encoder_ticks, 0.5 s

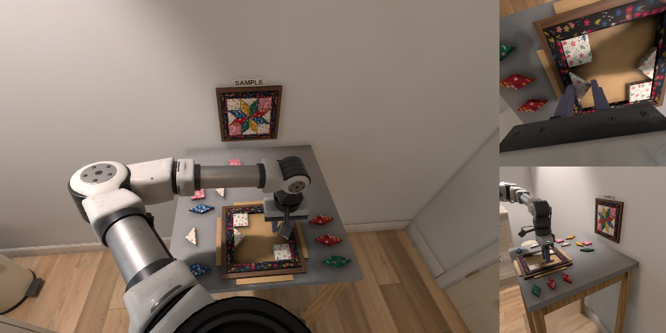R joints -45 89 100 130 97 83 -86, 580 -123 48, 0 1 -100, 0 100 1, 31. Torso joints 672. Base. Head -4 46. Camera 250 -6 645, 70 -5 -72, -8 -100 0
1541,3063,3189,3527,3153,2995,1072,31,672,0,0,2048,1998,2569

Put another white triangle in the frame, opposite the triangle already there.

1543,3059,3195,3530,3159,2992,1061,27,672,0,0,2048,1997,2569
